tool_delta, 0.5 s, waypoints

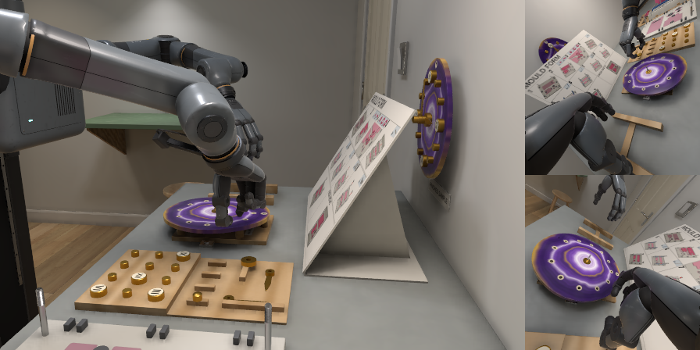R -45 264 712, 0 100 -1, 49 1 87, 21, tips 17 21 107, 26 72 109, 6 44 75, -13 40 66. L -72 212 1061, 0 100 0, -68 0 74, 82, tips 17 3 124, 28 -96 124, 6 -96 125, -17 -96 121. Base. Camera 313, 0 25 97, 100 0 0

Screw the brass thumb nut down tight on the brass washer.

R453463522500500433499t500500500i501500500m500500500r500500500 L499500500t500499500i500500500m500500500r500500500
